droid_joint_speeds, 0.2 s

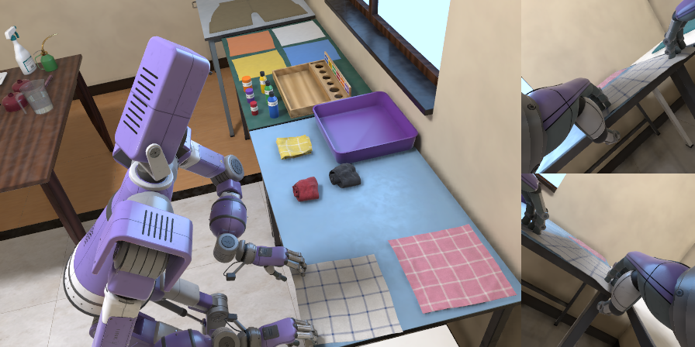R joints -10 22 -3 122 -32 -12 50, 387 -217 757, 59 5 -80, 80 6 60, 41, tips 15 18 124, 21 75 126, 3 75 126, -12 76 122. L joints 62 29 -100 118 -39 -85 93, 386 -12 756, 50 -9 -86, -85 16 -51, 52, tips 15 -14 124, 21 -81 125, 4 -81 125, -12 -80 122. Torso joints 405. Base. Camera 367 -804 1876, -2 75 -66, 99 -9 -13

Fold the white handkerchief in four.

[0.00, 0.00, 0.00, 0.00, 0.00, 0.00, 0.00, 0.60, 0.000, 0.000, 0.000, 0.000, 0.000, 0.000, 0.006, -0.003, 0.002, 0.000, 0.000, 0.000, -0.03, 0.00, -0.03, 0.00, -0.10, -0.02, 0.03, 0.49, 0.000, 0.000, 0.000, 0.000, 0.000, 0.000, 0.000, 0.009, -0.001, 0.000, 0.000, 0.000, 0.000, 0.000, 0.000, 0.00]
